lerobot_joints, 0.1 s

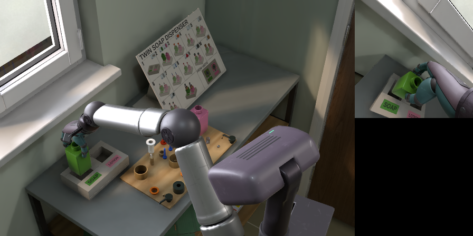R joints 29 40 14 74 -7 31 -4, 685 -193 147, -1 0 -100, 98 -20 -1, 52, tips 15 13 124, 23 80 125, 7 80 125, -10 43 56, -22 41 51. Torso joints 606. Base. Camera -155 716 1354, 34 -66 -67, -89 -45 -1
{"j1.pos": 28.7, "j2.pos": 39.8, "j3.pos": 14.2, "j4.pos": 74.1, "j5.pos": -7.3, "j6.pos": 30.5, "j7.pos": -4.3, "grip.pos": 54, "thumb_x.pos": 15.4, "thumb_y.pos": 12.9, "thumb_z.pos": 124.4, "index_x.pos": 23.4, "index_y.pos": 79.7, "index_z.pos": 125.5, "middle_x.pos": 6.6, "middle_y.pos": 79.6, "middle_z.pos": 125.3, "ring_x.pos": -9.9, "ring_y.pos": 42.6, "ring_z.pos": 56.0, "little_x.pos": -21.7, "little_y.pos": 41.4, "little_z.pos": 51.1, "t1.pos": 606.5, "forward.pos": 0.0, "left.pos": 0.0, "turn_left.pos": 0.0}

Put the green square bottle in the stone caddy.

{"j1.pos": 28.6, "j2.pos": 39.3, "j3.pos": 14.1, "j4.pos": 75.4, "j5.pos": -7.6, "j6.pos": 29.1, "j7.pos": -4.3, "grip.pos": 39, "thumb_x.pos": 16.4, "thumb_y.pos": 31.0, "thumb_z.pos": 121.6, "index_x.pos": 22.4, "index_y.pos": 70.4, "index_z.pos": 124.6, "middle_x.pos": 6.4, "middle_y.pos": 70.1, "middle_z.pos": 123.5, "ring_x.pos": -10.0, "ring_y.pos": 42.0, "ring_z.pos": 56.2, "little_x.pos": -21.0, "little_y.pos": 40.6, "little_z.pos": 51.9, "t1.pos": 606.5, "forward.pos": 0.0, "left.pos": 0.0, "turn_left.pos": 0.0}
